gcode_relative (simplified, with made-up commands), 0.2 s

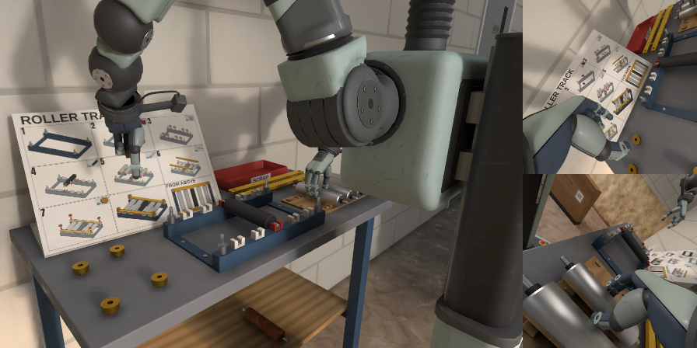R 368 -189 29, -1 0 -100, 0 100 0, 32, tips 13 16 105, 20 61 106, 6 61 105, -9 34 55. L 400 336 192, 0 -1 -100, -91 42 0, 29, tips 13 -11 104, 12 -67 105, 5 -37 62, -8 -34 55. Base. Camera -191 614 375, 67 -68 -29, -71 -71 2

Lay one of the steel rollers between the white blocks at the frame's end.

T1 G91 G1 X0.1 Y0.1 Z1.5 A0.0 B0.0 C0.0 S15.2
T1 M100 (thumb) 2.0 22.3 -8.8
T1 M100 (index) -1.0 -10.5 -3.9
T1 M100 (middle) -1.0 -10.8 -3.8
T1 M100 (ring) 0.1 -0.1 -1.6
